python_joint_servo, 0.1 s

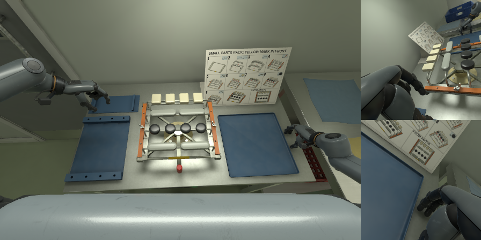R joints -5 68 -39 64 -40 11 115, 433 -553 16, 0 0 -100, 100 -7 0, 60, tips 17 8 124, 27 84 125, 6 85 125, -13 40 67. L joints 18 85 -33 104 124 -48 -45, 494 322 231, -12 -23 -97, -64 76 -11, 24, tips 17 -18 124, 26 -74 125, 6 -44 75, -13 -40 66. Torso joints 869. Base. Head 0 60. Camera 117 0 753, 50 0 -87, 0 -100 0
right.servo_j([-0.086, 1.186, -0.673, 1.116, -0.707, 0.185, 2.000])
right.gripper.move(0.060)
right.move_thumb(0.017, 0.008, 0.124)
right.move_index(0.027, 0.084, 0.125)
right.move_middle(0.006, 0.085, 0.125)
right.move_ring(-0.013, 0.040, 0.067)
left.servo_j([0.317, 1.491, -0.583, 1.813, 2.164, -0.831, -0.789])
left.gripper.move(0.024)
left.move_thumb(0.017, -0.018, 0.124)
left.move_index(0.026, -0.074, 0.125)
left.move_middle(0.006, -0.044, 0.075)
left.move_ring(-0.013, -0.040, 0.066)
torso.move(0.869)
base.move(0.000, 0.000, 0.000)
head.move(-0.002, 1.046)

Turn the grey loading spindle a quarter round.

right.servo_j([-0.086, 1.187, -0.688, 1.135, -0.711, 0.161, 2.011])
right.move_thumb(0.017, 0.009, 0.124)
right.move_index(0.027, 0.085, 0.125)
right.move_middle(0.006, 0.084, 0.125)
left.servo_j([0.316, 1.492, -0.582, 1.812, 2.165, -0.831, -0.790])
left.move_ring(-0.013, -0.041, 0.066)
head.move(-0.001, 1.046)
